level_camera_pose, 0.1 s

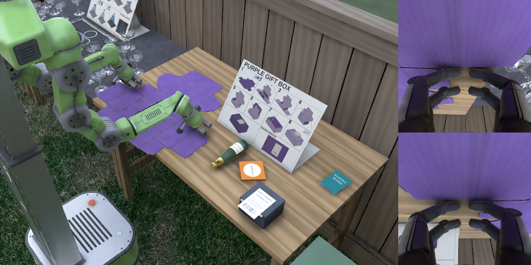R 9 1244 1342, 36 85 38, -73 0 69, 12, tips 18 -14 130, 18 14 130, -18 15 130, -18 -15 130. L -323 1246 1655, 29 90 31, -73 0 68, 12, tips 18 14 130, 18 -14 130, -18 -15 131, -18 15 131. Base. Camera 2033, 0 69 72, 100 0 0
R502811585536585538427500569012t500500500i500500500m500500500r500500500 L419812664529590531427500568012t500500500i500500500m500500500r500500500 B500500500

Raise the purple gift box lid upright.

R502812585535586537427500568019t500495502i500504502m500502500r500498500 L419813664529591531427500568018t500504503i500496502m500498500r500502500
